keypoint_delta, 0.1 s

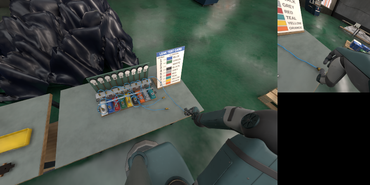R 413 763 252, -21 96 21, 81 5 58, 9, tips 18 30 107, 18 65 108, 6 43 74. Base. Head 70 60. Camera 1643, 0 87 50, 100 0 0

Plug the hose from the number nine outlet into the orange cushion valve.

R538529498496501480504504484t500500500i500500500m500500500 B500500500
